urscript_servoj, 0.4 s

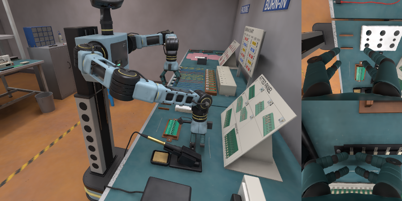R joints 79 34 -98 67 85 -71 -55, 580 -231 10, 6 -1 -100, 0 100 -1, 12, tips 19 -14 109, 19 14 109, -19 14 109, -19 -14 109. L joints 96 40 -92 119 -86 89 79, 387 97 169, 0 0 -100, 100 0 0, 54, tips 19 35 131, 19 -35 131, -19 -35 131, -19 35 131. Torso joints 681. Base. Camera 551 -860 523, -26 86 -44, 96 29 -1
servoj([1.3773, 0.5999, -1.7066, 1.1707, 1.4752, -1.2360, -0.9669]) # right
rq_move(228) # right
set_thumb([0.019, -0.014, 0.109]) # right
set_index([0.019, 0.014, 0.109]) # right
set_middle([-0.019, 0.014, 0.109]) # right
set_ring([-0.019, -0.014, 0.109]) # right
servoj([1.6700, 0.6980, -1.6047, 2.0796, -1.4946, 1.5602, 1.3799]) # left
rq_move(132) # left
set_thumb([0.019, 0.035, 0.131]) # left
set_index([0.019, -0.035, 0.131]) # left
set_middle([-0.019, -0.035, 0.131]) # left
set_ring([-0.019, 0.035, 0.131]) # left
set_torso([0.681])
set_base([0.000, 0.000, 0.0000])

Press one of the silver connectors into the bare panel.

servoj([1.3741, 0.5953, -1.7137, 1.1637, 1.4780, -1.2263, -0.9686]) # right
rq_move(233) # right
set_thumb([0.019, -0.011, 0.109]) # right
set_index([0.019, 0.012, 0.109]) # right
set_middle([-0.019, 0.012, 0.109]) # right
set_ring([-0.019, -0.011, 0.109]) # right
servoj([1.6707, 0.6978, -1.6040, 2.0791, -1.4936, 1.5612, 1.3796]) # left
rq_move(131) # left
set_base([0.000, 0.000, -0.0002])
